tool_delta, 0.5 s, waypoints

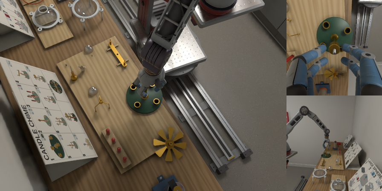R 92 1002 463, -1 100 0, 89 1 46, 35, tips 18 -26 146, 18 25 147, -18 24 147, -18 -25 146. Base. Camera 1143, 7 92 39, 100 -7 0

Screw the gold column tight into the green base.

R500502500500500495493t500505500i500494500m500495500r500505500 B500500500
